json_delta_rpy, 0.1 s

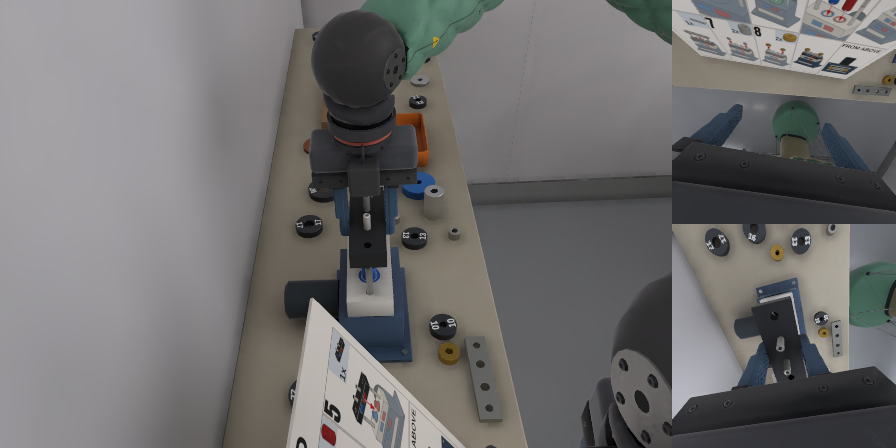R 749 -94 172, 0 0 -100, -99 -15 0, 42. L 553 264 233, 0 0 -100, 0 -100 0, 110. Camera 666 402 633, 18 -72 -67, -98 -17 -8

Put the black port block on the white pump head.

{"right": {"position": {"x": 0.0, "y": 0.0, "z": -7.6}, "grip": 0.29}}
